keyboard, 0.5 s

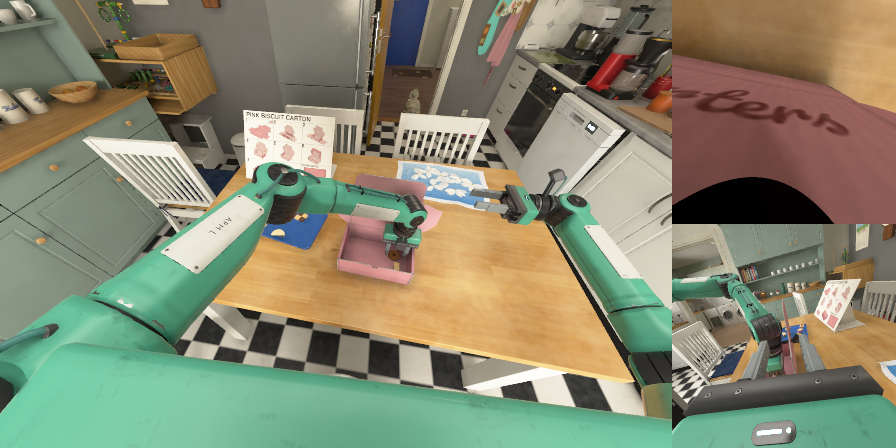R 390 419 458, -97 0 24, 24 6 97, 45. L 205 655 439, 0 100 1, 97 1 -22, 47. Base. Head 6 49. Camera 685, 0 75 66, 100 0 0

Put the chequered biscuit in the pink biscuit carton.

L> a40 r83 w6
